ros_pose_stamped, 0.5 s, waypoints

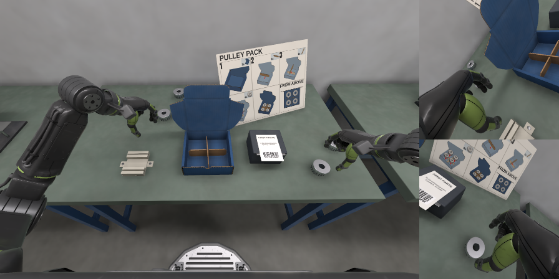R 403 -398 112, 2 5 -100, 100 3 2, 48, tips 15 4 125, 15 90 126, 6 43 74, -10 40 66, -22 39 60. L 495 214 151, 0 0 -100, -89 45 0, 60, tips 14 -10 124, 24 -84 125, 7 -85 125, -10 -40 66, -22 -39 60. Base. Head 0 52. Camera 97 -1 581, 62 0 -78, 0 -100 0
right_pose: {position: {x: 0.4035, y: -0.3978, z: 0.1115}, orientation: {x: -0.697, y: -0.717, z: -0.026, w: 0.010}}
right_gripper: {position: 0.0482}
right_thumb: {thumb_x: 0.0152, thumb_y: 0.0037, thumb_z: 0.1248}
right_index: {index_x: 0.0152, index_y: 0.0904, index_z: 0.1257}
right_middle: {middle_x: 0.0061, middle_y: 0.0433, middle_z: 0.0742}
right_ring: {ring_x: -0.0100, ring_y: 0.0401, ring_z: 0.0660}
right_little: {little_x: -0.0215, little_y: 0.0389, little_z: 0.0597}
left_pose: {position: {x: 0.4947, y: 0.2139, z: 0.1513}, orientation: {x: 0.524, y: -0.852, z: 0.002, w: 0.001}}
left_gripper: {position: 0.0598}
left_thumb: {thumb_x: 0.0145, thumb_y: -0.0097, thumb_z: 0.1239}
left_index: {index_x: 0.0241, index_y: -0.0844, index_z: 0.1250}
left_middle: {middle_x: 0.0066, middle_y: -0.0846, middle_z: 0.1249}
left_ring: {ring_x: -0.0099, ring_y: -0.0404, ring_z: 0.0662}
left_little: {little_x: -0.0215, little_y: -0.0386, little_z: 0.0596}
base: {forward: 0.0000, left: 0.0000, turn_left: 0.000}
head: {pan: 0.000, tilt: 0.900}

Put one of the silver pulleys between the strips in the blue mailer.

right_pose: {position: {x: 0.4050, y: -0.4046, z: 0.1120}, orientation: {x: -0.701, y: -0.713, z: -0.002, w: -0.003}}
right_gripper: {position: 0.0485}
right_thumb: {thumb_x: 0.0151, thumb_y: 0.0034, thumb_z: 0.1247}
right_index: {index_x: 0.0152, index_y: 0.0906, index_z: 0.1257}
right_middle: {middle_x: 0.0061, middle_y: 0.0433, middle_z: 0.0735}
right_ring: {ring_x: -0.0104, ring_y: 0.0402, ring_z: 0.0655}
right_little: {little_x: -0.0213, little_y: 0.0389, little_z: 0.0598}
left_pose: {position: {x: 0.4980, y: 0.2283, z: 0.1525}, orientation: {x: 0.547, y: -0.837, z: 0.001, w: 0.001}}
left_thumb: {thumb_x: 0.0146, thumb_y: -0.0098, thumb_z: 0.1239}
left_index: {index_x: 0.0240, index_y: -0.0841, index_z: 0.1250}
left_middle: {middle_x: 0.0066, middle_y: -0.0848, middle_z: 0.1249}
left_ring: {ring_x: -0.0099, ring_y: -0.0406, ring_z: 0.0660}
left_little: {little_x: -0.0211, little_y: -0.0391, little_z: 0.0592}
